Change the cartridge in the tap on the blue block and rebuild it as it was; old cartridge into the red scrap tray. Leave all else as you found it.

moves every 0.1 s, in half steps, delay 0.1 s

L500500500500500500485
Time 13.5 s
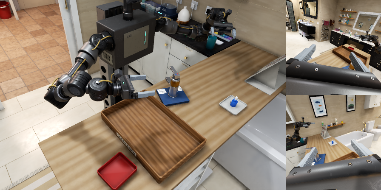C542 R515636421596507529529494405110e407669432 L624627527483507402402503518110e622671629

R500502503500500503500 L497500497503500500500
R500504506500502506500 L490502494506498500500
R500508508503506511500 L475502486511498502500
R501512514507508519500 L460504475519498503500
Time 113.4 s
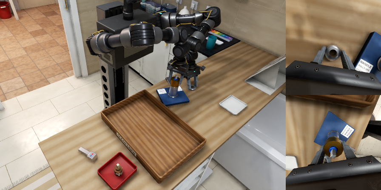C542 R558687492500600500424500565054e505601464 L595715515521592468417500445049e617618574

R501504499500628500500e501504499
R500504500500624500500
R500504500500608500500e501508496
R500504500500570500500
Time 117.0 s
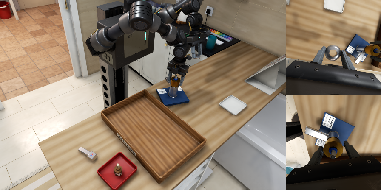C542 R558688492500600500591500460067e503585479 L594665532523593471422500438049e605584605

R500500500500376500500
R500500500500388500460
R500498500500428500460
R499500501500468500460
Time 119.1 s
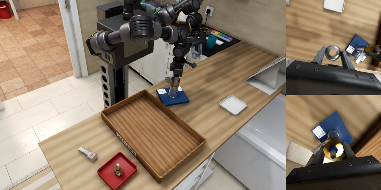C542 R558688492500600500472500404054e504597467 L594665532523593471422500438049e605584605

R501500499501624499500
R501500499501624499500e502520486
R501500499500624500500
R501500499500624500500e500502497
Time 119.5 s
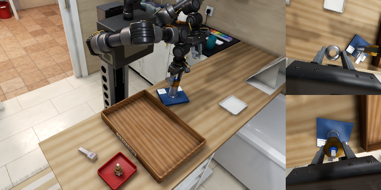C542 R558688492500600500415500448054e505600465 L595665532523593471422500438049e605584605

R501500499500624500500
R501500499500624500500e499494501
R500500497500624500500e499500499
R500500497500624500500e497494503
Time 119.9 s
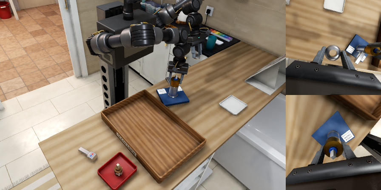C542 R558688492500600500407500537054e505601464 L594665532523593471422500438049e605584605

R500500497500624500500e497498500
R500500497500624500500e499500499
R500500497500624500500e500498500
R499500499500618500500
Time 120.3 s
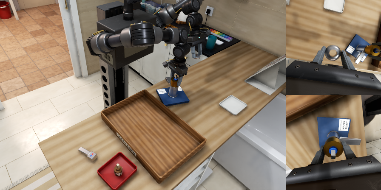C542 R558688492500600500465500594054e505601464 L595665532523593471422500438049e605584605

R499500499500606500500e500508494
R499500499500568500500
hold
R500500500500506500500
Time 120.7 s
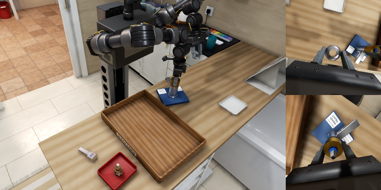C542 R558688492500600500523500597054e505603464 L595665532523593471422500438049e605584605

hold
hold
R500500500500498500513
hold
hold
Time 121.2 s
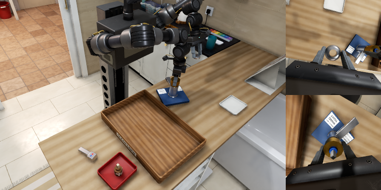C542 R558688492500600500524500597054e505603464 L595665532523593471422500438049e605584605

R499500499500500500500
hold
R500500500
R500500500500478500500
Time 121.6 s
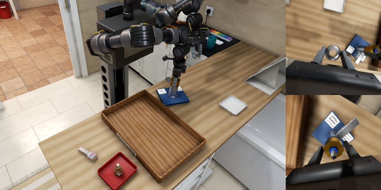C542 R558688492500600500524500597067e505603463 L594665532523593471422500438049e605584605

R500500500500438500500
R500500500500400500500
R500500500500376500500e495474514
R500500500500370500500
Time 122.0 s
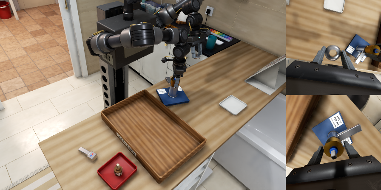C542 R558688492500600500489500599067e505601464 L595665532523593471422500438049e605584605

R500498500500366500500
R499500501500368500500e494474519
R500500500499366499500
R500500500500368500500
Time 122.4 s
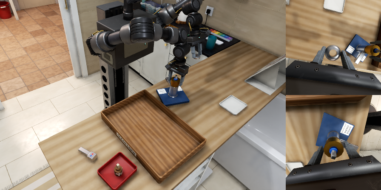C542 R558688492500600500411500545067e504595469 L595665532523593471422500438049e605584605

R500500500500366500500e494474522
R500500500501366499500
R500500500501366499500
R500498500500366500500e497474527
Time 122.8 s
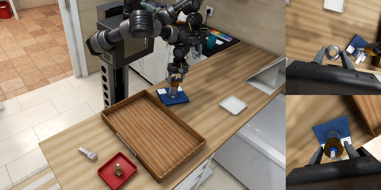C542 R558688492500600500405500469067e503591472 L595665532523593471422500438049e605584605

R500500500499366499500
R500500500499366499500
R500500500500366500500
R500498500500366500500e498490514
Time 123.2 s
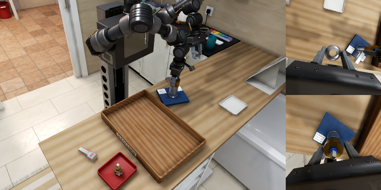C542 R558688492500600500476500403067e503586478 L595665532523593471422500438049e605584605

R500498500500368500500e499498501
R499500499500368500500
R499500499500368500500e500500497
R500500500500366500500e500502497
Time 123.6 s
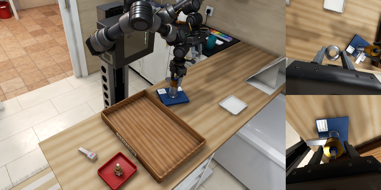C542 R558688492500600500561500420067e503585479 L595665532523593471422500438049e605584605

R501500501500368500500e500502497
R501500499500372500500e499502499
R500500500500378500500
R500500500500406500460
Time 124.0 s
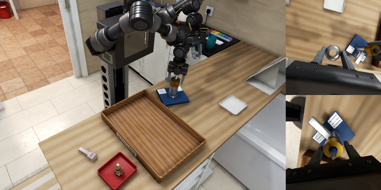C542 R558688492500600500600500495067e503586479 L595665532523593471422500438049e605585605

R500500500500448500460
R499500501500484500460
R500500500500498500460
R500500500500500500490
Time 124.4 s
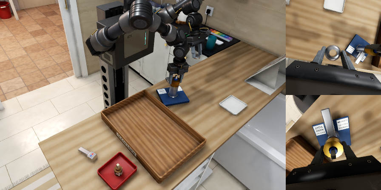C542 R558688492500600500596500528054e503585480 L594665532523593471422500438049e605584605

R500500500500500500490
R500500500500522500490
R500500500500564500500
R500500500500602500500
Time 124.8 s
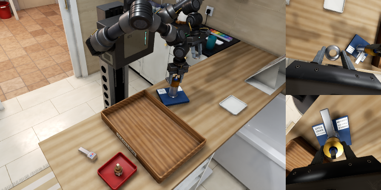C542 R558688492500600500598500519054e503585480 L595665532523593471422500438049e605584605

R500500500500624500500
R500500500500630500500
R500500500500632500500
R500500500500634500500
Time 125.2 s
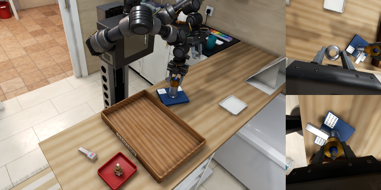C542 R558688492500600500574500433054e503590473 L594665532523593471422500438049e605585605

R500500500500634500500
R501500499500632500500
R501500499500634500500e504522480
R501500499500634500500
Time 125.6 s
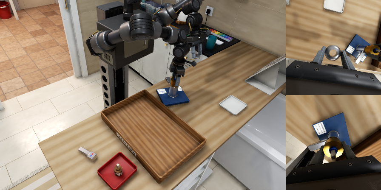C542 R558688492500600500495500400054e504595468 L594665532523593471422500438049e605584605

R501500499500634500500
R501500499500634500500
R501500499500634500500e503522484
R501500499500634500500
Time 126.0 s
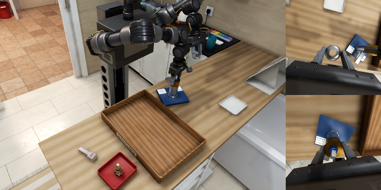C542 R558688492500600500426500433054e505599466 L594665532523593471422500438049e605584605

R501500499500634500500e501506496
R501500499500634500500
R501500499500632500500e499498501
R500500497500634500500e497498500
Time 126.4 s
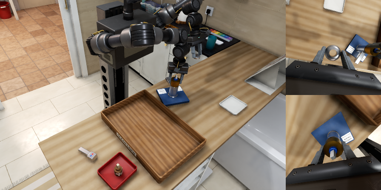C542 R558688492500600500404500527054e506602464 L594665532523593471422500438049e605584605

R500500497500634500500e497492503
R500500497500634500500e499498499
R500500497500634500500e499500499
R499500499500630500500e499500501
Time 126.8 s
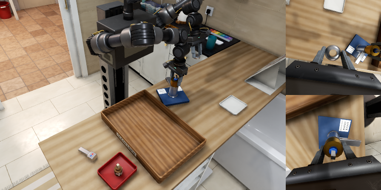C542 R558688492500600500461500592054e505602464 L595665532523593471422500438049e605584605

R499500499500624500500
R499500499500596500500
R499500499500552500500
hold
